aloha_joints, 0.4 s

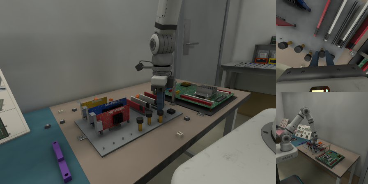R joints 9 34 128 2 18 -47, 461 -61 45, 0 1 -100, 60 -80 -1, 22. Torso joints 514. Base. Camera 83 274 268, 81 -50 -32, -54 -84 -3
[0.155, 0.594, 2.235, 0.029, 0.312, -0.827, 0.20, 0.514, 0.000, 0.000, 0.000]

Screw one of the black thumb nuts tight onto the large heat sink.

[0.158, 0.575, 2.235, 0.028, 0.329, -0.837, 0.16, 0.514, 0.000, 0.000, 0.000]
